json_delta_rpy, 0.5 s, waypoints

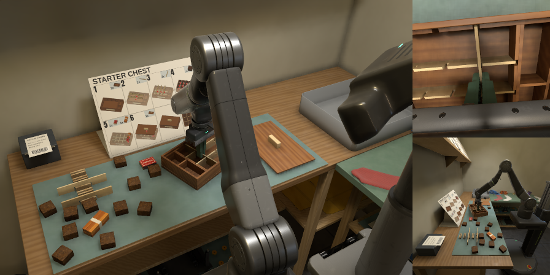R 587 -131 895, 0 0 -100, -34 94 0, 3. Base. Camera -312 363 1741, 69 -40 -60, -48 -88 2

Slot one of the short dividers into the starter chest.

{"arm": {"position": {"x": -0.1, "y": -0.1, "z": -3.5}, "rotation": {"roll": 0.0, "pitch": -0.1, "yaw": 0.0}, "grip": 0.13}}
